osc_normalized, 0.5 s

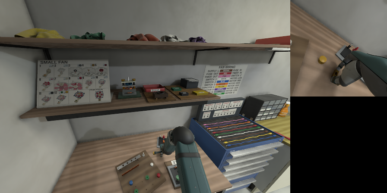R 659 -8 17, 1 6 -100, 99 -12 0, 12, tips 15 28 125, 15 65 126, 6 43 74. Base. Camera 33 169 872, 92 -4 -39, -4 -100 0

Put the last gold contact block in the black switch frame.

[0.000, 0.000, 0.061, 0.000, 0.000, 0.000, 1.00, 0.005, 0.053, -0.013, 0.003, -0.052, -0.013, 0.001, 0.000, -0.027, 0.000, 0.000, 0.000]
